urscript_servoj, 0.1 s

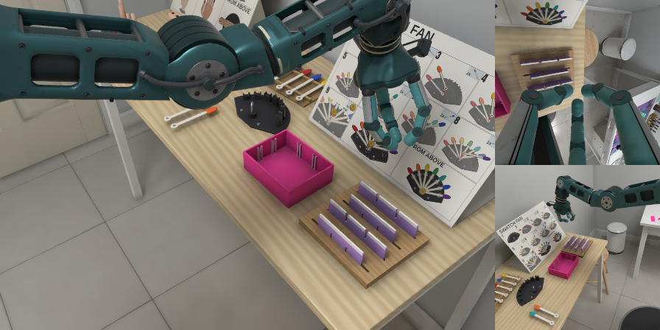R joints 28 63 42 11 -88 106, 612 -337 995, -14 -45 -88, -71 -58 40, 15, tips 0 -16 153, 13 8 152, -13 8 152. Torso joints 679. Base. Camera 31 -508 1474, 55 47 -69, 62 -78 -4
servoj([0.4918, 1.1043, 0.7359, 0.1933, -1.5370, 1.8459])
rq_move(230)
set_thumb([0.000, -0.016, 0.153])
set_index([0.013, 0.008, 0.152])
set_middle([-0.013, 0.008, 0.152])
set_torso([0.679])
set_base([0.000, 0.000, 0.0000])

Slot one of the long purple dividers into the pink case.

servoj([0.4922, 1.1091, 0.7375, 0.1940, -1.5431, 1.8469])
rq_move(229)
set_index([0.014, 0.008, 0.153])
set_middle([-0.014, 0.008, 0.153])
set_torso([0.656])
